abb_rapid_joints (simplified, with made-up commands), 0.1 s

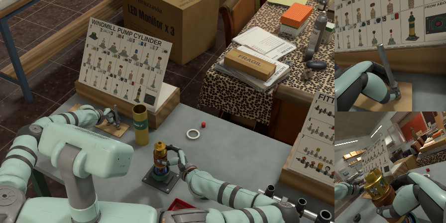R joints 34 69 -57 124 137 26 -5, 466 -124 146, 23 95 -22, 97 -24 0, 40, tips 14 14 104, 20 67 105, 6 67 105. L joints 84 30 -101 46 95 -18 70, 715 99 44, 11 -51 -85, -98 -20 0, 14, tips 13 -26 104, 20 -53 104, 6 -53 104. Torso joints 259. Base. Camera -414 -245 1214, 72 8 -69, 10 -100 -1
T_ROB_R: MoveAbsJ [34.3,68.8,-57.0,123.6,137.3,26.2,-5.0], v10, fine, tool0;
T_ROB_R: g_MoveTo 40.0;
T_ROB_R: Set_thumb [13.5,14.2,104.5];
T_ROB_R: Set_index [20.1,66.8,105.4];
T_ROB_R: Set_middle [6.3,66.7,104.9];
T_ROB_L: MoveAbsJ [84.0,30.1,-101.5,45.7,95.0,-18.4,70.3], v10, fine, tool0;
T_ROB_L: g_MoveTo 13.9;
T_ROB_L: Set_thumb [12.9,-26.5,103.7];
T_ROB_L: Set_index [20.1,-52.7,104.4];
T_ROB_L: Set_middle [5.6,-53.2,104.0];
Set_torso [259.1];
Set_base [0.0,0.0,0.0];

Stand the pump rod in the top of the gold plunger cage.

T_ROB_R: MoveAbsJ [34.1,68.8,-57.0,123.8,137.1,26.3,-5.1], v10, fine, tool0;
T_ROB_R: g_MoveTo 25.5;
T_ROB_R: Set_thumb [13.4,33.3,100.5];
T_ROB_R: Set_index [18.9,54.9,103.6];
T_ROB_R: Set_middle [6.0,56.0,102.2];
T_ROB_L: MoveAbsJ [86.6,32.7,-102.9,50.1,92.6,-19.2,75.3], v200, fine, tool0;
T_ROB_L: g_MoveTo 0.0;
T_ROB_L: Set_thumb [13.9,-36.3,100.7];
T_ROB_L: Set_index [19.5,-47.6,102.7];
T_ROB_L: Set_middle [5.4,-49.0,102.4];
Set_base [0.0,0.1,0.0];
